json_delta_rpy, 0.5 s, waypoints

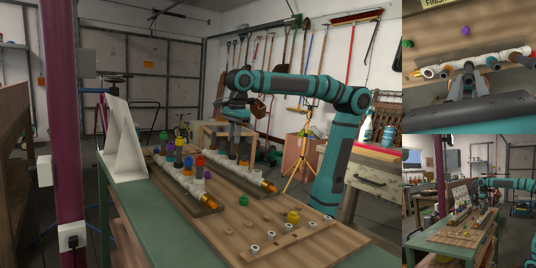R 511 -142 161, 0 0 -100, -3 -100 0, 26. Camera 1125 525 376, -55 -80 -22, -83 55 6

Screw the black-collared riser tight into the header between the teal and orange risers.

{"arm": {"position": {"x": -0.7, "y": 0.0, "z": -0.1}, "rotation": {"roll": 0.3, "pitch": 0.1, "yaw": 57.5}, "grip": 0.32}}
